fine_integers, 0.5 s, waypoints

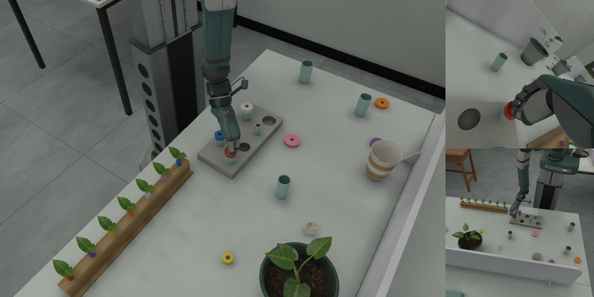R 434 -210 96, 1 0 -100, 85 -52 1, 0, tips 16 41 122, 23 55 124, 6 57 124. Base. Camera 918 -742 938, -45 46 -76, 72 70 0
43433,-20991,9558,27368,15306,112,25,1578,4059,12183,2267,5501,12363,622,5668,12351,0,0,0

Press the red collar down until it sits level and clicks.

43235,-20905,8758,27410,15316,16,2710,1473,2270,12572,2465,6778,12652,656,6554,12658,-1,0,0
